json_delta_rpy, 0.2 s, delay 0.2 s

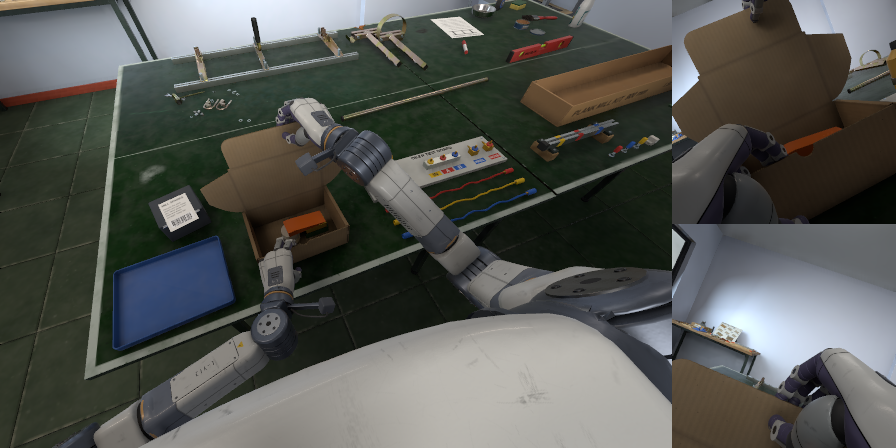R 622 -113 1063, 65 39 -65, 70 3 71, 8, tips 16 38 122, 21 60 124, 4 62 124, -12 62 122, -27 64 109. L 450 -48 819, 52 -32 -79, -83 3 -56, 49, tips 15 -15 124, 24 -80 125, 6 -79 125, -10 -40 66, -21 -39 59. Base. Camera 117 -27 1425, 53 -22 -82, -38 -93 0

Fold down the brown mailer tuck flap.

{"right": {"position": {"x": -5.1, "y": 0.2, "z": -1.1}, "rotation": {"roll": 0.2, "pitch": -4.0, "yaw": 0.0}, "grip": 0.00, "thumb": {"thumb_x": 1.5, "thumb_y": 7.7, "thumb_z": -3.8}, "index": {"index_x": -0.5, "index_y": -5.2, "index_z": -2.3}, "middle": {"middle_x": 0.0, "middle_y": -3.7, "middle_z": -1.4}, "ring": {"ring_x": 0.0, "ring_y": -1.0, "ring_z": 0.0}, "little": {"little_x": 0.0, "little_y": -1.0, "little_z": 0.0}}}
